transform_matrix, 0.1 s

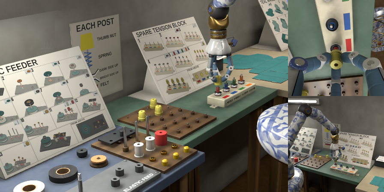R 449 -259 101, -1 0 -100, -62 79 1, 19, tips 0 -17 146, 15 9 147, -15 8 146. Base. Camera -34 1266 582, 44 -84 -32, -89 -45 -4
matrix: -0.787 -0.616 -0.009 0.449 -0.616 0.787 0.004 -0.259 0.005 0.008 -1.000 0.101; gripper: 0.019; thumb: 0.000 -0.017 0.146; index: 0.015 0.009 0.147; middle: -0.015 0.008 0.146
base: 0.000 0.000 0.000

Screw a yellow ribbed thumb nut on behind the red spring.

matrix: -0.787 -0.616 -0.007 0.449 -0.616 0.787 0.003 -0.259 0.004 0.007 -1.000 0.097; gripper: 0.004; thumb: 0.000 -0.009 0.143; index: 0.005 0.002 0.141; middle: -0.007 0.004 0.142
